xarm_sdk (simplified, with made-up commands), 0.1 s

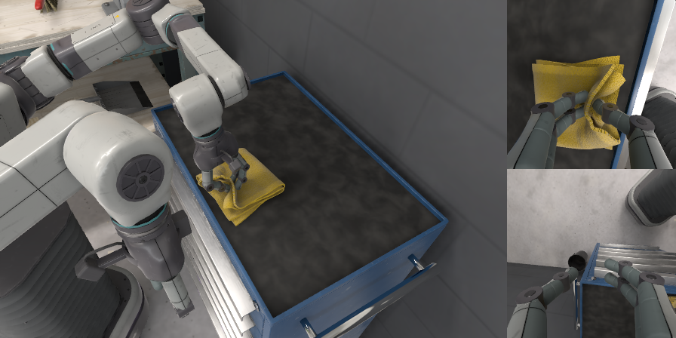R 639 -109 1133, 11 -8 -99, -76 64 -13, 38, tips 0 -28 145, 12 27 147, -12 27 147. L 617 197 1004, 23 7 -97, -60 -77 -20, 3, tips 0 10 142, 12 -11 145, -12 -11 145. Camera 789 -274 1605, -17 65 -74, 96 27 3
right.set_servo_cartesian([639.0, -108.6, 1132.6, -172.3, 0.3, -129.9])
right.set_gripper_position(255)
right.move_thumb(0.0, -28.2, 145.4)
right.move_index(11.5, 26.8, 146.7)
right.move_middle(-11.5, 26.7, 146.8)
left.set_servo_cartesian([616.9, 196.6, 1003.9, -168.4, -7.5, -39.4])
left.set_gripper_position(22)
left.move_thumb(0.0, 9.5, 141.9)
left.move_index(11.5, -10.9, 144.6)
left.move_middle(-11.5, -10.8, 144.8)

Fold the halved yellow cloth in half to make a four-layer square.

right.set_servo_cartesian([639.4, -108.6, 1132.2, -172.2, 0.2, -129.9])
right.set_gripper_position(256)
right.move_thumb(0.0, -28.3, 145.4)
right.move_index(11.5, 26.9, 146.6)
right.move_middle(-11.5, 26.8, 146.8)
left.set_servo_cartesian([617.4, 196.8, 1003.1, -168.4, -7.4, -39.4])
left.set_gripper_position(0)
left.move_thumb(0.0, -0.5, 137.9)
left.move_index(11.5, -1.9, 141.6)
left.move_middle(-11.5, -2.6, 141.4)
